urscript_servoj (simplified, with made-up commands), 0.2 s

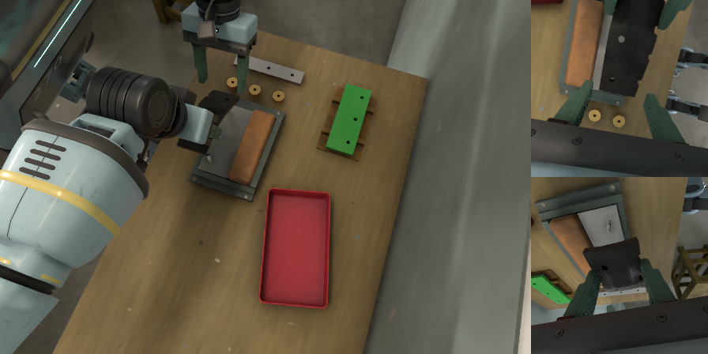R joints 142 37 -99 129 -83 60 2, 393 -44 115, 8 38 -92, -100 1 -8, 52. L joints 118 37 -73 129 91 -83 1, 394 59 115, 6 -34 -94, -100 0 -7, 66. Torso joints 311. Base. Camera 597 -279 663, -12 32 -94, 94 33 0
right: servoj([2.4726, 0.6418, -1.7315, 2.2578, -1.4411, 1.0532, 0.0298])
right: rq_move(135)
left: servoj([2.0575, 0.6502, -1.2800, 2.2584, 1.5856, -1.4486, 0.0206])
left: rq_move(103)
set_torso([0.311])
set_base([0.000, 0.000, 0.0000])

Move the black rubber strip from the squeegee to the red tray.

right: servoj([2.4722, 0.6418, -1.7314, 2.2574, -1.4406, 1.0530, 0.0283])
right: rq_move(136)
left: servoj([2.0574, 0.6502, -1.2802, 2.2590, 1.5848, -1.4483, 0.0217])
